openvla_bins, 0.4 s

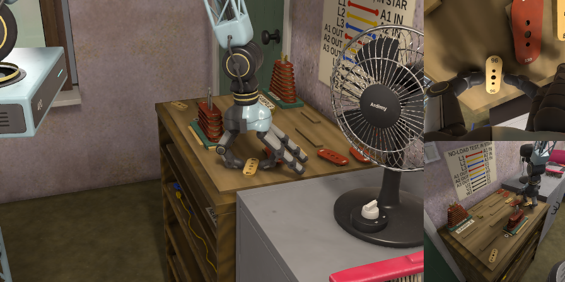R 101 66 1332, 11 91 40, 96 0 -26, 36, tips 0 -31 158, 30 125 157, 0 28 160, -30 123 158. Camera 642, -1 -91 -42

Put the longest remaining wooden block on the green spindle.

128 128 128 128 128 128 30 128 137 128 128 128 128 128 120 128 128 128 128
